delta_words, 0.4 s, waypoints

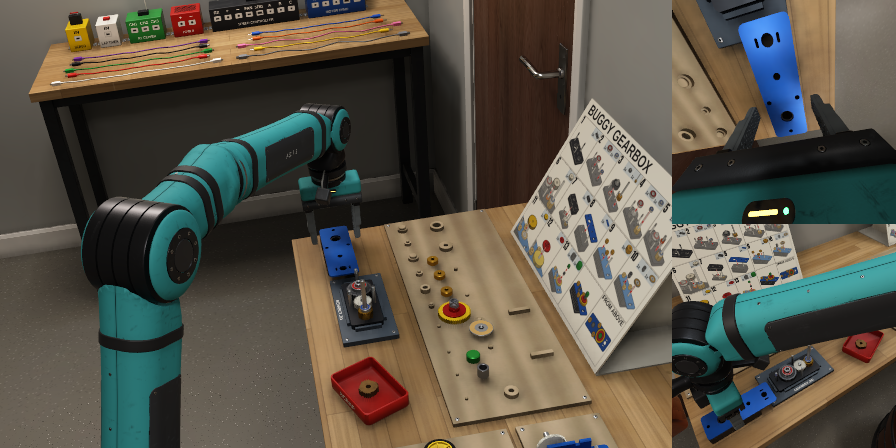R -90 872 1370, 0 100 0, -99 0 -14, 72. Camera 928, -5 53 85, 99 10 0

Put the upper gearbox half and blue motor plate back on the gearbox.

R right 1 down 34 away 2 ccw 1
